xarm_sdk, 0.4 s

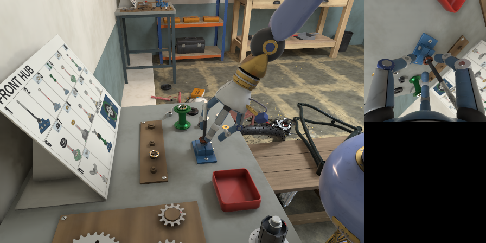R 343 -287 62, 45 -10 -89, 86 -20 46, 45, tips 0 -31 147, 26 15 146, -26 15 147. Base. Camera 619 215 451, -31 -79 -53, -93 37 -1
arm.set_servo_cartesian([342.8, -287.3, 62.3, 152.6, -0.1, 76.7])
arm.set_gripper_position(269)
arm.move_thumb(0.0, -30.6, 146.7)
arm.move_index(26.3, 14.9, 146.4)
arm.move_middle(-26.4, 15.3, 146.6)
base.move(0.0, 0.0, 0.0)

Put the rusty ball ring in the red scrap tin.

arm.set_servo_cartesian([346.8, -288.1, 47.3, 152.6, 0.0, 76.7])
arm.set_gripper_position(271)
arm.move_thumb(0.0, -31.2, 146.6)
arm.move_index(26.7, 15.0, 146.5)
arm.move_middle(-26.7, 15.6, 146.7)
base.move(-0.1, 0.0, 0.0)
